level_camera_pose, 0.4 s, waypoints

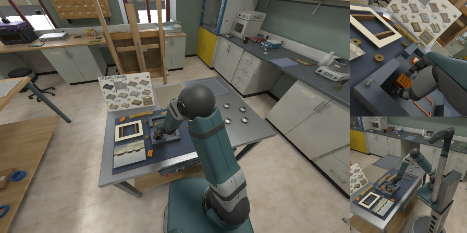R -113 730 463, -11 99 -3, -39 -1 92, 23, tips 15 20 124, 15 73 126, 6 44 74. Base. Head 1 49. Camera 779, 0 76 65, 100 0 0
R472682366489599497461499592023t500500500i500500500m500500500 B500500500 E500500

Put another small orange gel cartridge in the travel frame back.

R471670364488599496460498592015t500504500i500493500
